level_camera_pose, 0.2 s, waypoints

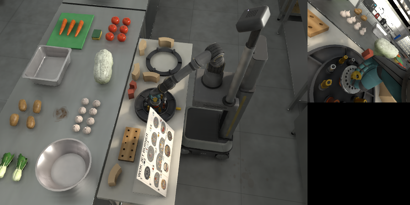R -9 1473 1008, 9 100 -4, -93 10 35, 20, tips 13 23 104, 18 56 105, 3 55 105. Base. Camera 1560, -1 83 56, 100 1 0
R498868502509600496407510535020t500500500i500500500m500500500 B500500500

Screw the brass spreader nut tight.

R497868503504600494450508586005t502522492i499483494m501492497
